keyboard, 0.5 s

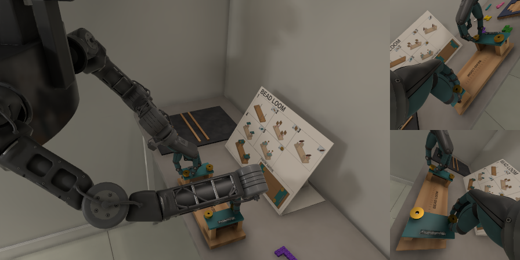R 129 768 720, -1 100 -1, 2 1 100, 19, tips 14 28 124, 24 63 125, 7 62 125, -10 41 63. L -25 767 876, 0 100 1, -100 0 1, 19, tips 15 -28 124, 24 -62 126, 7 -62 125, -10 -40 64. Base. Camera 866, 0 56 83, 100 0 0

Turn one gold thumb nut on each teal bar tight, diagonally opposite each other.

R> a1 f2 w1 e49 x16 thumb 0 1 0 middle 0 -1 0 ring 0 1 -5 L> f2 s1 e49 j1 x16 thumb 1 -5 -1 index -1 3 -1 middle -1 3 -1 ring 0 -1 -5
